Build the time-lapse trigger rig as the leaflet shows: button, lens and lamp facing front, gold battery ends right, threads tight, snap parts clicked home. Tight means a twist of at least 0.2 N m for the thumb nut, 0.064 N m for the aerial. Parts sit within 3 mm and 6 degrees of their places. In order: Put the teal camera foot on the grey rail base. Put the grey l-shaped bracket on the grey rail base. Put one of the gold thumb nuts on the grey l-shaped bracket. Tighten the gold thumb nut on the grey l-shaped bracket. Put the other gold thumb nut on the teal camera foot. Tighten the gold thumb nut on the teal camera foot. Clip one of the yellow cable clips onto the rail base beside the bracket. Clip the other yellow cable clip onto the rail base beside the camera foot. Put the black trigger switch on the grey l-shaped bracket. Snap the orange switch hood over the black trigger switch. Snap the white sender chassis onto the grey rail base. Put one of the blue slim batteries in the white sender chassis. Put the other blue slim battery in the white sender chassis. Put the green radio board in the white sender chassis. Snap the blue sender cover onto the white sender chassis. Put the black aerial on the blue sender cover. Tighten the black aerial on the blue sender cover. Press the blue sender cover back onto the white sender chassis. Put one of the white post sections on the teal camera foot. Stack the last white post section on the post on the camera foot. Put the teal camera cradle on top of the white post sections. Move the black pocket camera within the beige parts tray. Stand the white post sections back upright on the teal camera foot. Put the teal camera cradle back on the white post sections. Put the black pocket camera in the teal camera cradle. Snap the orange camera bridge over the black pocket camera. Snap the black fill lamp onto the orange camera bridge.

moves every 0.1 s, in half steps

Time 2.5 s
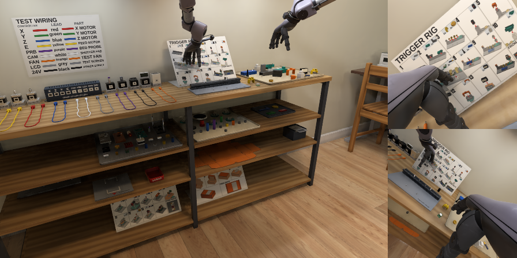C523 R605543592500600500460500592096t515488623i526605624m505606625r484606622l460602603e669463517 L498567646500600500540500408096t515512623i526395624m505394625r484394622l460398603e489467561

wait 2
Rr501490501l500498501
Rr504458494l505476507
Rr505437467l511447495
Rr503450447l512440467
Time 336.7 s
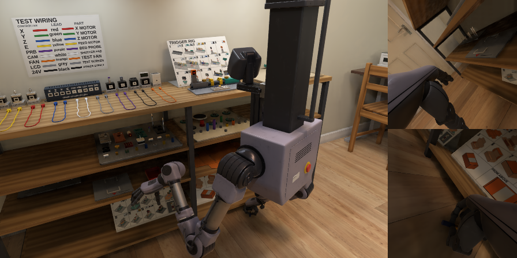C523 R578809590500600500416500554000t515536608i522556609m505545565r488542557l472539552e625708523 L432700497475597493597525505096t515512623i526395624m505394625r484394622l460398603e493704437

R501498498
R508486488
R514470478
R520458470500502500500
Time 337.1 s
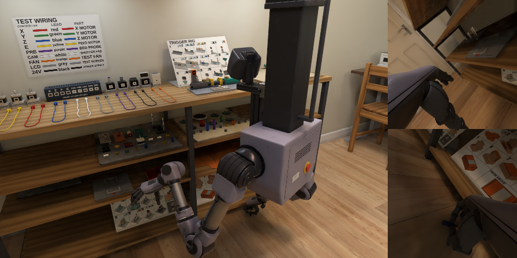C523 R579807589500600500416500554000t515537608i522556609m505545565r488542557l472539552e629708519 L432700498475597493597525505096t515512623i526395624m505394625r484394622l460398603e493704437

R521450468500504500500
R522438469500508500500
R522426474500514500500
R521418478500520500500
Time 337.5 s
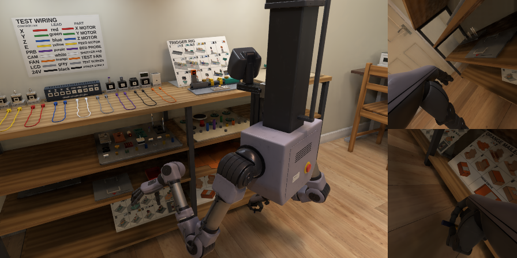C523 R584792581500600500419500559000t515537608i522556609m505545565r488542557l472539552e641704508 L432700497475597493597525505096t515512623i526395624m505394625r484394622l460398603e493704437

R519414481500526500500
R518410483499528502500
R516410482499528502500
R518408483500526500500
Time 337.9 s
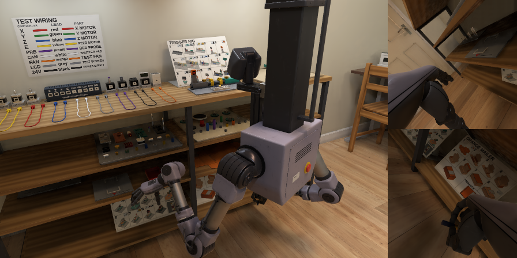C523 R588773577500600500432500574000t515537608i522556609m505545565r488542557l472539552e651698499 L432700497475597493597525505096t515512623i526395624m505394625r484394622l460398603e493704437

R518416483500524500500
R513434487500520500500
R510454492500516500500
R505476496
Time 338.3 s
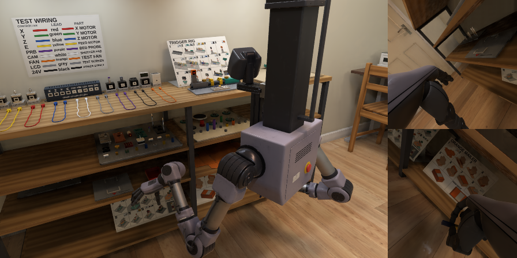C523 R591760575500600500443500582000t515537608i522556609m505545565r488542557l472539552e657693494 L432700497475597493597525505096t515512623i526395624m505394625r484394622l460398603e493704437

hold
hold
hold
R500498500
R500494500e498494499 L500494500e500494500
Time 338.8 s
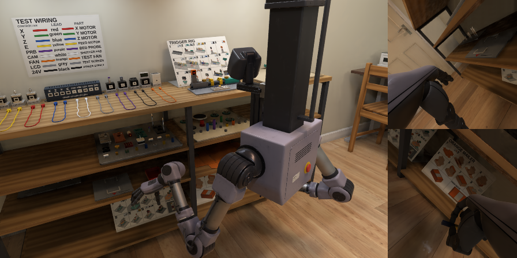C523 R591758574500600500445500583000t515537608i522556609m505545565r488542557l472539552e657692494 L432700497475597493597525505096t515512623i526395624m505394625r484394622l460398603e493704437

R500486500e498488499 L500488500e500486500
R500480500e498480499 L500480500e500480500
R500474500e498474499 L500474500e500474500
R500468500e498468499 L500468500e500468500
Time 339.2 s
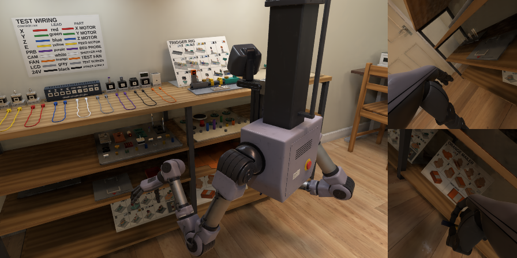C523 R591755574500600500445500583000t516537608i522556609m505545565r488542557l472539552e657688494 L432697497475597493597525505096t515512623i526395624m505394625r484394622l460398603e493700437

R500464500e498464499 L500462500e500462500
R500456500e500458500 L500456500e499458502
R500450500e502456501 L500450500e496456502
R500448500e503456502 L500448500e495456504
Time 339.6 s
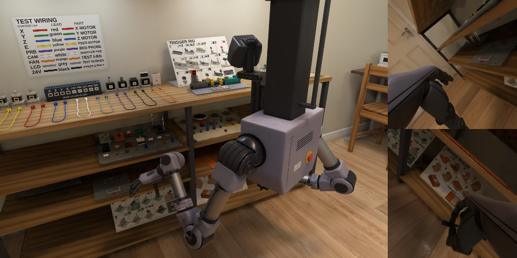C523 R591744574500600500445500583000t516537608i522556609m505545565r488542557l472539552e657679494 L432686497475597493597525506096t515512623i526395624m505394625r484394622l460398603e493691437

R500452500e502456501 L500452500e496456502
R500458500e500458500 L500458500e500458500
R500460500i500496498e498460499 L500462500e501458498
R500460500e498458499 L500460500e500458500
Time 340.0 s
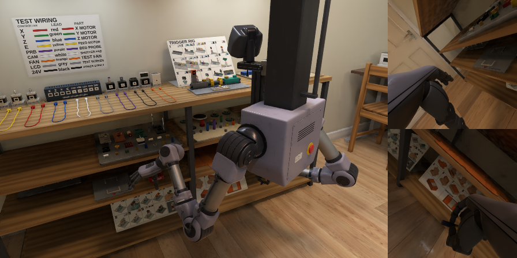C523 R591735574500600500445500583000t515537608i522556609m505545565r488542557l472539552e658670495 L432677497475597493597525505096t515512623i526395624m505394625r484394622l460398603e492682438

R500458500e500458500 L500458500e500458500
R500460500e498460499 L500460500e500460500
R500458500e500460500 L500460500e500460500
R500460500e500460500 L500460500e500458500
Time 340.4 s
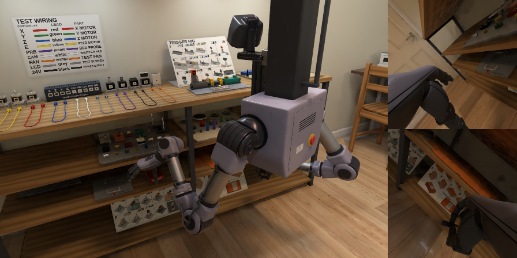C523 R591726574500600500445500583000t515537608i522556609m505545565r488542557l472539552e658662494 L432668497475597493597525505096t515512623i526395624m505394625r484394622l460398603e492673438

R500462500e498460499 L500460500e501458498
R500458500e500458500 L500458500e500458500
R500458500e500458500 L500458500e500458500
R502460501e500458500 L500460500e500458500
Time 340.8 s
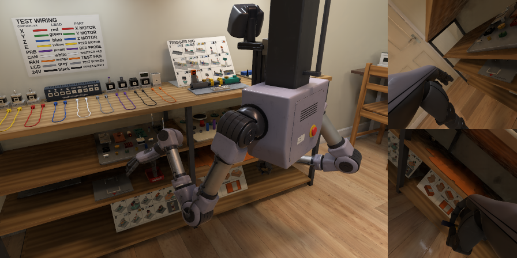C523 R591717574500600500445500583000t515537608i522556609m505545565r488542557l472539552e658653495 L432659497475597493597525505096t515512623i526395624m505394625r484394622l460398603e492664438

R500456500e500458500 L500458500e500458500
R500456500e500458500 L500458500e500458500
R500458500e498458499 L500456500e500456500
R500458500e500458500 L500456500e500456500
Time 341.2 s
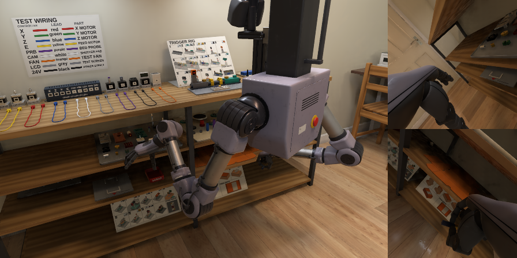C523 R591709574500600500445500583000t515537608i522556609m505545565r488542557l472539552e658643495 L432651497475597493597525505096t515512623i526395624m505394625r484394622l460398603e492655438

R500458500e500458500 L500458500e500458500
R500458500e500458500 L500460500e500458500
R500460500e498460499 L500460500e503458499
R500458500e498458499 L500458500e500458500
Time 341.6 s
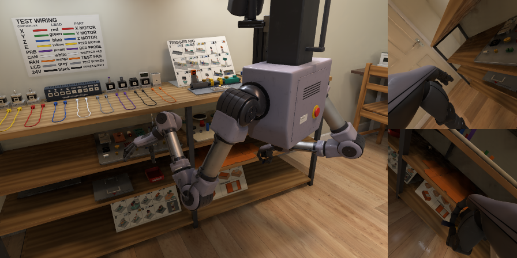C523 R591699574500600500445500583000t515537608i522556609m505545565r488542557l472539552e658635495 L432641497475597493597525506096t515512623i526395624m505394625r484394622l460398603e493646438

R500458500e500458500 L500456500e500456500
R500458500e500458500 L500458500e500458500
R500454500e500456500 L500456500e499458502
R500458500e500458500 L500458500e500458500
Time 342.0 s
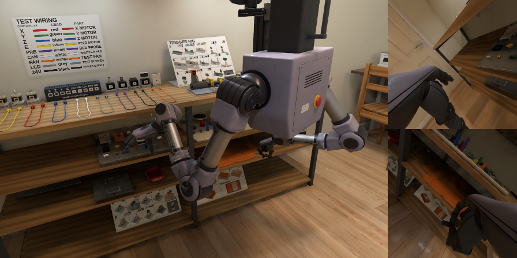C523 R591690574500600500445500583000t515537608i522556609m505545565r488542557l472539552e658625495 L432631497475597493597525505096t515512623i526395624m505394625r484394622l460398603e492637438

R500460500e500458500 L500458500e500458500
R500458500e500458500 L500458500e500458500
R500458500e500458500 L500460500e500458500
R500460500e498460499 L500460500e503460499
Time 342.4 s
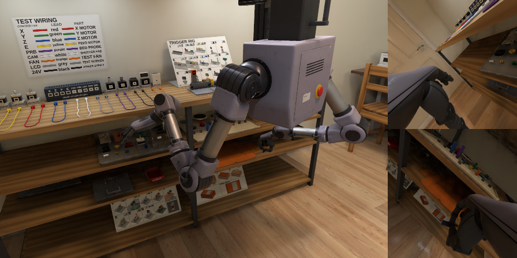C523 R591681574500600500445500583000t515537608i522556609m505545565r488542557l472539552e658616495 L432623497475597493597525505096t515512623i526395624m505394625r484394622l460398603e492628438

R500458500e498458499 L500458500e500458500
R500456500e500458500 L500458500e500458500
R500458500e500458500 L500458500e500458500
R502460501e500458500 L500460500e500458500
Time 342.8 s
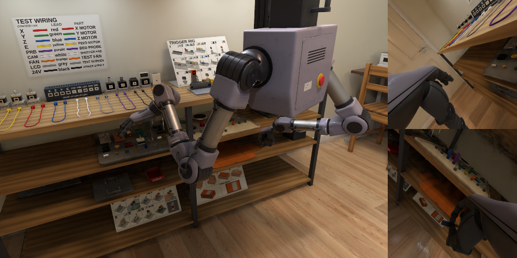C523 R591672574500600500445500583000t515537608i522556609m505545565r488542557l472539552e658607494 L432614497475597493597525505096t515512623i526395624m505394625r484394622l460398603e493619438

R500458500e500458500 L500458500e500458500
R500456500e500458500 L500458500e500458500
R500460500e498460499 L500460500e500460500
R500466500e497462498 L500464500e504460498
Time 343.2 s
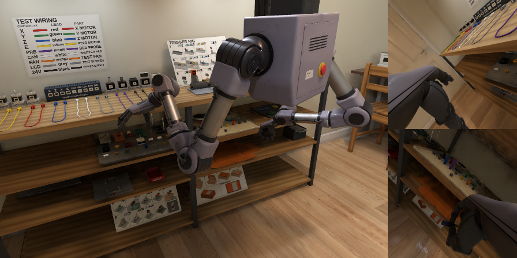C523 R591663574500600500445500583000t515537608i522556609m505545565r488542557l472539552e658598495 L432605497475597493597525505096t515512623i526395624m505394625r484394622l460398603e493610438

R500472500e492464497 L500472500e508462495
R500478500e495472497 L500480500e507472497
R500486500e498484499 L500486500e503484499
R500492500 L500492500
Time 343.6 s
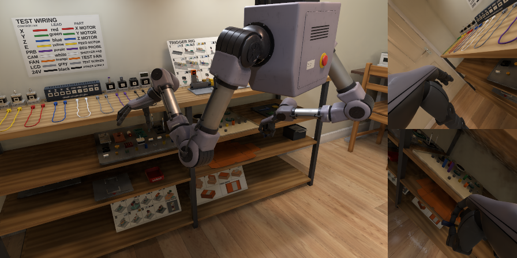C523 R591659574500600500445500583000t515537608i522556609m505545565r488542557l472539552e657592494 L432601497475597493597525506096t515512623i526395624m505394625r484394622l460398603e494604437

R500496500
hold
hold
R500498500
R500494500 L500494500
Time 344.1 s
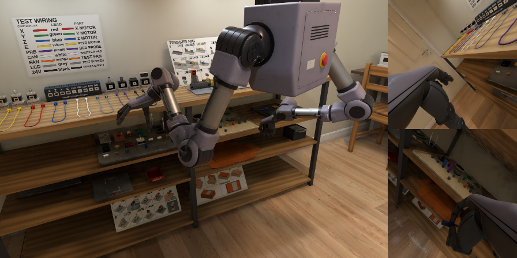C523 R591658574500600500445500583000t515537608i522556609m505545565r488542557l472539552e657592494 L432600497475597493597525505096t515512623i526395624m505394625r484394622l460398603e493604437

R500486500e498486499 L500486500e502486501
R500478500e498476499 L500476500e503476499
R500470500e497468501 L500470500e503468499
R500462500e500464500 L500464500e500464500
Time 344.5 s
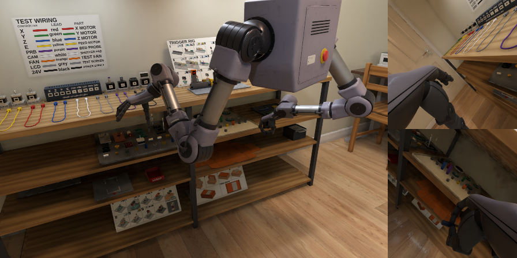C523 R591655574500600500445500583000t515537608i522556609m505545565r488542557l472539552e657588494 L432596497475597493597525506096t515512623i526395624m505394625r484394622l460398603e493600437

R500454500e502458501 L500456500e499458502
R500448500e503454502 L500446500e495454504
R500450500e502456501 L500448500e496454502
R500452500e502456501 L500452500e499456502
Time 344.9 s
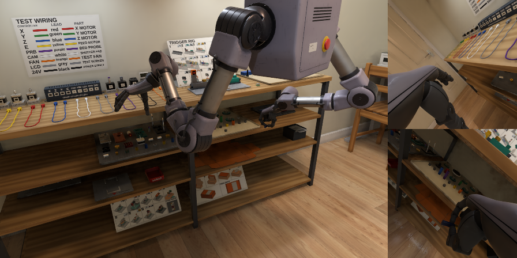C523 R591643574500600500445500583000t515537608i522556609m505545565r488542557l472539552e658579494 L432585497475597493597525505096t515512623i526395624m505394625r484394622l460398603e493590438

R500458500e500458500 L500458500e500458500
R502458501e500458500 L500458500e500458500
R500456500e500458500 L500458500e500458500
R500458500e498460499 L500460500e500460500
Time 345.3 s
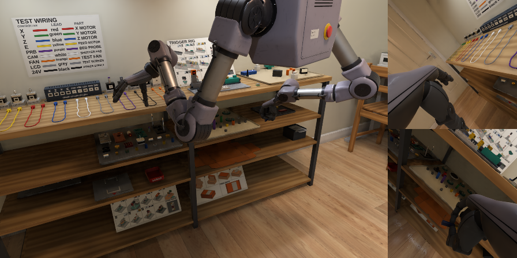C523 R591634574500600500445500583000t515537608i522556609m505545565r488542557l472539552e658569495 L432576497475597493597525505096t515512623i526395624m505394625r484394622l460398603e492581438

R500462500e498460499 L500462500e503460499
R500460500e498458499 L500460500e500458500
R500456500e500458500 L500456500e499458502
R500456500e500458500 L500456500e499458502
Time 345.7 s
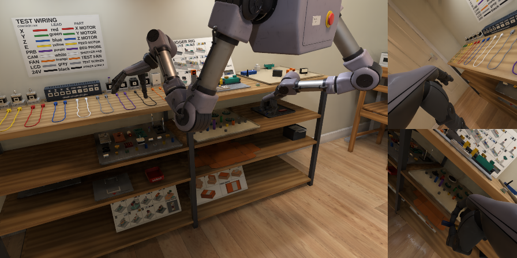C523 R591626574500600500445500583000t515537608i522556609m505545565r488542557l472539552e658561495 L432568497475597493597525506096t515512623i526395624m505394625r484394622l460398603e493572438

R500458500e500458500 L500458500e500458500
R500462500e498460499 L500462500e501460498
R500458500e500460500 L500460500e500458500
R500458500e500458500 L500458500e500458500
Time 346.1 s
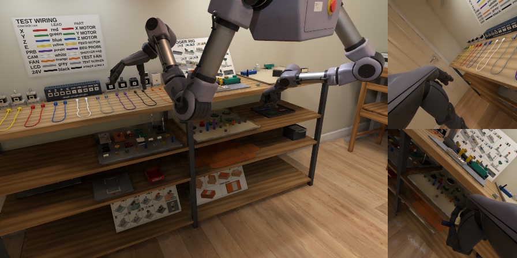C523 R591616574500600500445500583000t515537608i522556609m505545565r488542557l472539552e658552495 L432558497475597493597525505096t515512623i526395624m505394625r484394622l460398603e493564438

R500458500e500458500 L500456500e500458500
R500460500e498458499 L500458500e500458500
R500458500e498458499 L500460500e500458500
R500458500e500458500 L500460500e500458500
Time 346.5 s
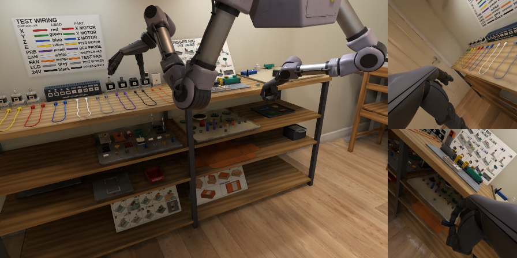C523 R591607574500600500445500583000t515537608i522556609m505545565r488542557l472539552e658543494 L432549497475597493597525505096t515512623i526395624m505394625r484394622l460398603e493555438

R500456500e500458500 L500456500e499458502
R500458500e500458500 L500458500e500458500
R500458500e500458500 L500458500e500458500
R502460501e498460499 L500460500e501458498
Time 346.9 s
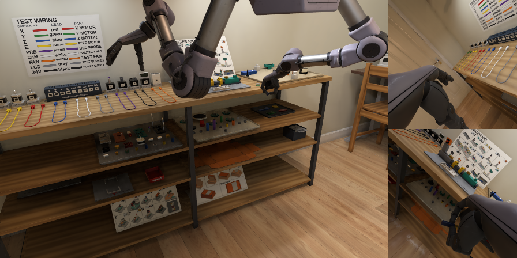C523 R591598574500600500445500583000t515537608i522556609m505545565r488542557l472539552e658534494 L432540497475597493597525505096t515512623i526395624m505394625r484394622l460398603e493546438

R500458500e500458500 L500458500e500458500
R500458500e500458500 L500458500e500458500
R500460500e498460499 L500460500e503460499
R500468500e494462498 L500468500e507460497
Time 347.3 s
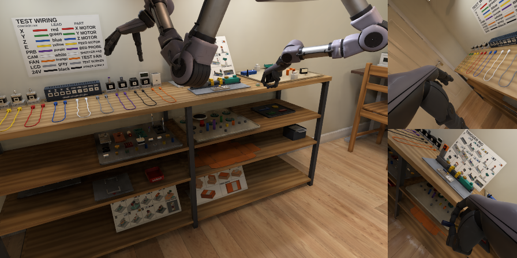C523 R591590574500600500445500583000t515537608i522556609m505545565r488542557l472539552e658525494 L432531497475597493597525505096t515512623i526395624m505394625r484394622l460398603e493537438

R500476500e494468498 L500476500e508466495
R500484500e497480498 L500484500e504480498
hold
hold
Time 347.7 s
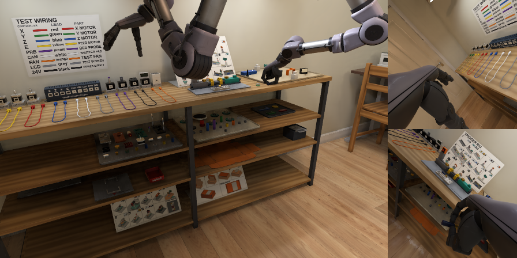C523 R591586574500600500445500583000t515537608i522556609m505545565r488542557l472539552e657520494 L432528497475597493597525506096t515512623i526395624m505394625r484394622l460398603e494532437

hold
hold
hold
R489500517500504500500
R475502534500510500500
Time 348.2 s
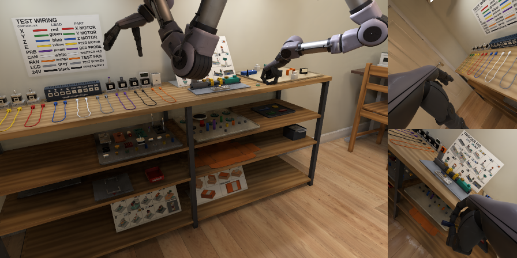C523 R590586577500600500446500584000t515537608i522556609m505545565r488542557l472539552e656521495 L432528497475597493597525505096t515512623i526395624m505394625r484394622l460398603e494532437

R459502552500516500500
R451504564500520500500
R446504572501522498500
R445506574501522498500
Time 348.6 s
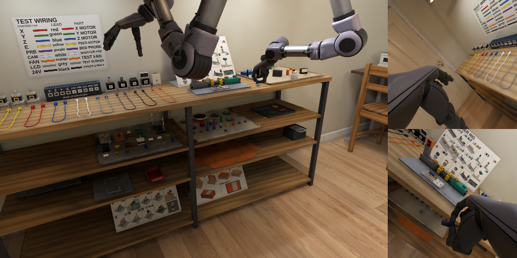C523 R580587590500600500459500591000t515537608i522556609m505545565r488542557l472539552e642531502 L432528497475597493597525505096t515512623i526395624m505394625r484394622l460398603e494532437

R442506575500522500500
R445504574500522500500
R445504574501522498500
R446504572501522498500
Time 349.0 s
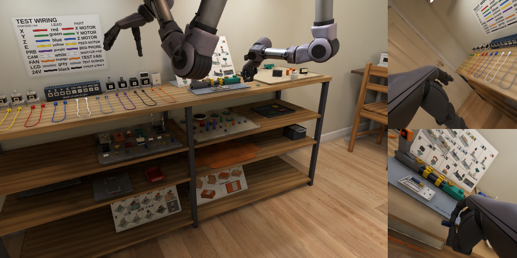C523 R568589606500600500475501597000t515537608i522556609m505545565r488542557l472539552e623537514 L432528497475597493597525505096t515512623i526395624m505394625r484394622l460398603e494532437

R447504571501522498500
R450508566501520498500
R462520547502514501500
R480534527502508501500
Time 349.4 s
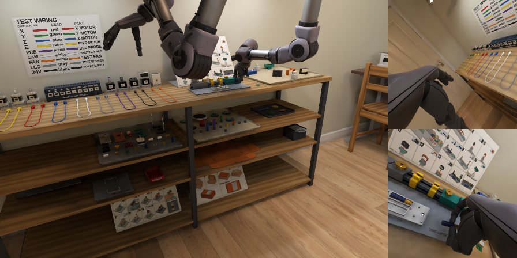C523 R558592618500600499487501599000t515537608i522556609m505545565r488542557l472539552e608538526 L432528498475597493597525505096t515512623i526395624m505394625r484394622l460398603e494532437

R495538508
R499530502
R500524500
R501518498
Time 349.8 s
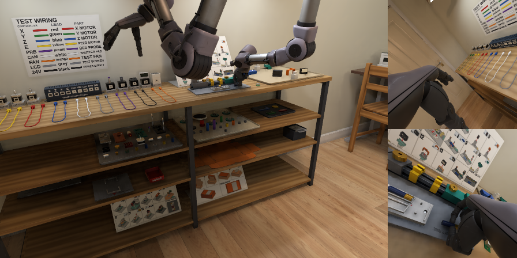C523 R558598619500600500488500599000t515537608i522556609m505545565r488542557l472539552e605538527 L432528497475597493597525505096t515512623i526395624m505394625r484394622l460398603e494532437

R501510498
hold
hold
hold
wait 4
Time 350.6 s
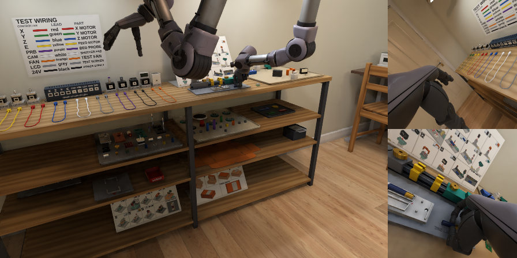C523 R558599619500600500488500599000t515537608i522556609m505545565r488542557l472539552e605538527 L432528497475597493597525505096t515512623i526395624m505394625r484394622l460398603e494532437

Rt501502500i500498499
Rt500499500i500499500
Ri500501500
R502500501
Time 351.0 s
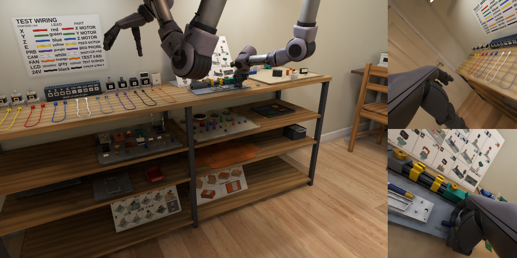C523 R558599619500600500488500599001t515535608i522557610m505545565r488542557l472539552e605538527 L432528497475597493597525505096t515512623i526395624m505394625r484394622l460398603e494532437

Rt500499500i500502500
hold
Rt500494500i500505500
Ri500506500m500499505r500499504l500499503
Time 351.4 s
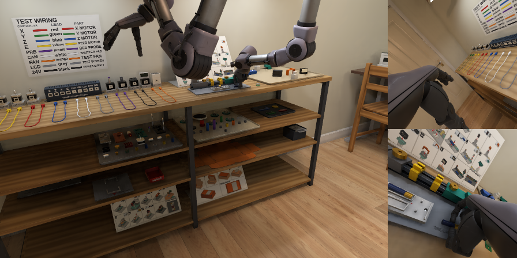C523 R558599619500600500488500599006t515532608i522561610m505545565r488542557l472539552e606538527 L432528497475597493597525505096t515512623i526395624m505394625r484394622l460398603e494532437

Rm500499507r500498506l500499505
Rt500498500m500499507r500498506
Rm500500504r500499505l500499504
Rm500500503r500500503
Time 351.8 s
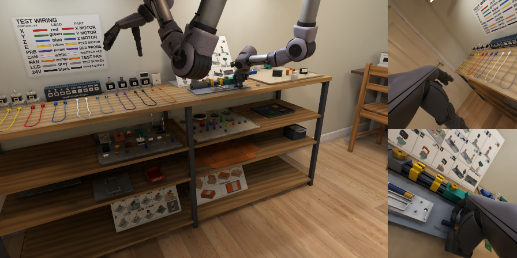C523 R558599619500600500488500599010t515529608i522564610m505543572r489540564l473538557e606538527 L432528497475597493597525505096t515512623i526395624m505394625r484394622l460398603e493532437

hold
Rl500500501
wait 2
R501478498
R501458498
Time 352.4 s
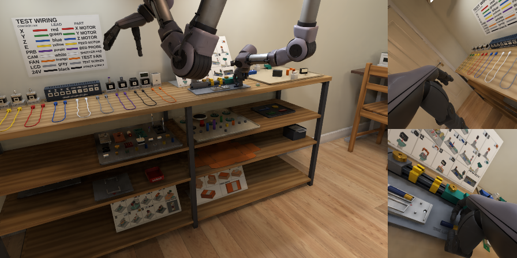C523 R558596619500600500488500599010t515529608i522564610m505544574r489540566l473538559e606538527 L432528497475597493597525505096t515512623i526395624m505394625r484394622l460398603e493532437

R500446500500496500500
R497450501500488500500
R497466501500478500500
R499484502498470499500
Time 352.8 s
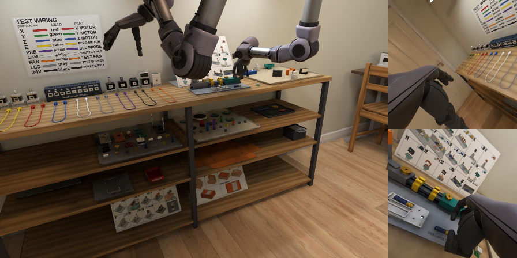C523 R558587619500600500476500597010t515529608i522564610m505544574r489540566l473538559e609538527 L432528497475597493597525505096t515512623i526395624m505394625r484394622l460398603e493532437

R502494501500464500500
R499496502500464500500
R500498500500464500500
R497496501500462500500
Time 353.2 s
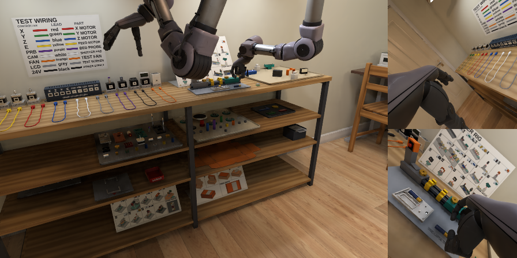C523 R558586619501600501451500587010t515529608i522564610m505544574r489540566l473538559e614537530 L432528497475597493597525505096t515512623i526395624m505394625r484394622l460398603e493532437

R500496500500462500500
R499496502499462502500
R499496502499464502500
R499496502500464500500
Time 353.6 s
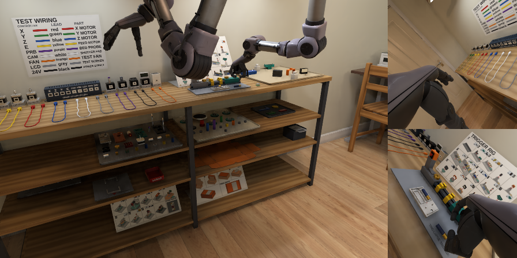C523 R558586619500600501429500570010t515529608i522564610m505544574r489540566l473538559e620535534 L432528498475597493597525505096t515512623i526395624m505394625r484394622l460398603e493532437

R497496501500464500500
R497496501499464502500
R499496502499464502500
R500496500500462500500
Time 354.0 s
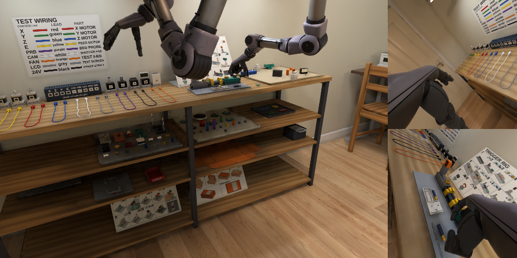C523 R557585619500600501413500549010t515529608i522564610m505544574r489540566l473538559e623533540 L432528497475597493597525505096t515512623i526395624m505394625r484394622l460398603e493532437

R500496500498462499500
R499496502498462499500
R499496502499464502500
R499496502499464502500
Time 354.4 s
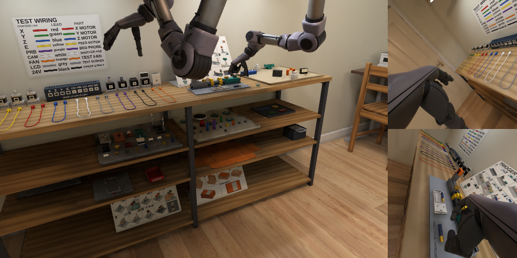C523 R557584619500600501403500523010t515529608i522564610m505544574r489540566l473538559e624530547 L432528497475597493597525505096t515512623i526395624m505394625r484394622l460398603e493532437

R499496502500464500500
R497496501500464500500
R498498499498462499500
R499496502498462499500
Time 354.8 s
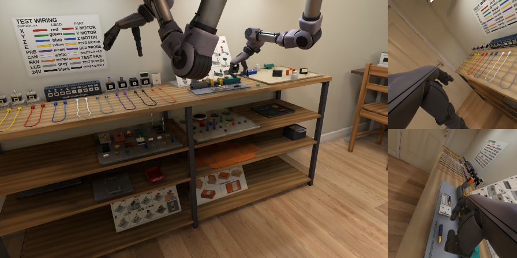C523 R557584619501600500400501495010t515529608i522564610m505544574r489540566l473538559e622528553 L432528497475597493597525505096t515512623i526395624m505394625r484394622l460398603e494532437

R499496502500466500500
R500498500500468500500
R500498500498476499500
R497498501500482500500
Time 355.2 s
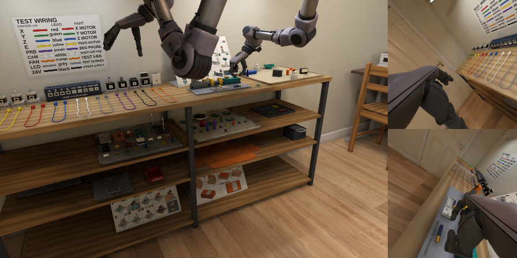C523 R557583619500600500403500476010t515529608i522564610m505544574r489540566l473538559e618526558 L432528497475597493597525505096t515512623i526395624m505394625r484394622l460398603e494532437

R500500500500490500500
R500500500
hold
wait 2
Rt500497504i500504506
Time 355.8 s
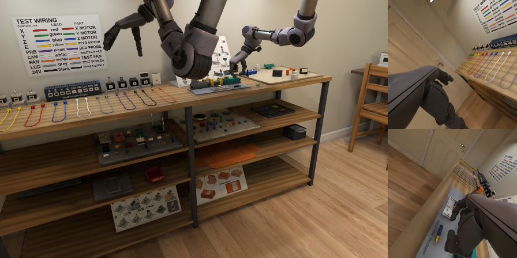C523 R556583619500600500404500472010t515529608i522564610m505544574r489540566l473538559e617525559 L432528497475597493597525505096t515512623i526395624m505394625r484394622l460398603e493532437

Rt499487512i501516514
Rt500471516i503531515
Rt500465510i503531508
Rt501474502i502522500
